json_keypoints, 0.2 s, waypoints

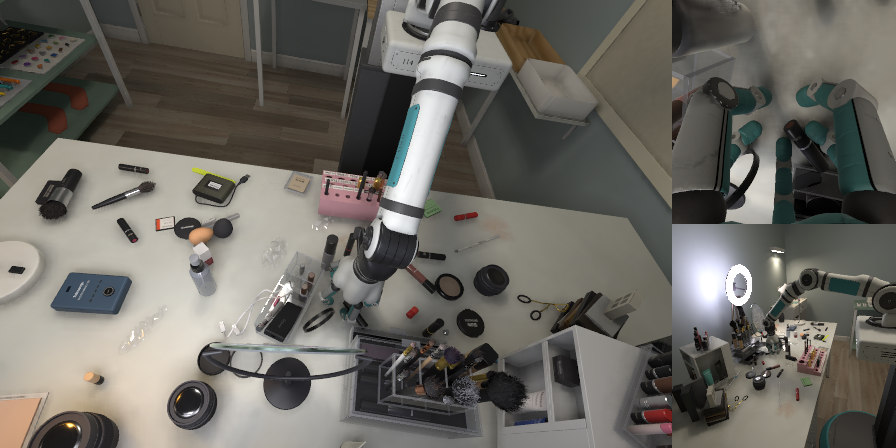R 696 -146 18, -5 -13 -99, 76 64 -12, 47, tips 0 -32 147, 30 -10 147, 18 25 146, -19 26 147, -30 -10 147. Base. Camera 980 -241 661, -60 8 -80, -6 99 14
{"arm": {"points": [701.8, -130.5, 136.8, 670.6, -167.9, 22.1, 721.4, -124.6, 13.9], "thumb": [0.0, -32.0, 146.9], "index": [30.4, -9.8, 146.6], "middle": [18.1, 25.1, 145.9], "ring": [-18.9, 25.6, 146.5], "little": [-30.2, -9.6, 146.6]}, "base": [0.0, 0.0, 0.000]}

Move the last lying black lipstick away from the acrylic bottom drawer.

{"arm": {"points": [701.9, -131.5, 136.3, 669.8, -168.5, 21.6, 721.6, -124.6, 13.3], "thumb": [0.0, -30.6, 147.0], "index": [29.4, -9.7, 146.7], "middle": [18.8, 26.3, 146.8], "ring": [-19.0, 25.9, 146.7], "little": [-29.3, -9.6, 146.7]}, "base": [-0.2, 0.5, 0.000]}
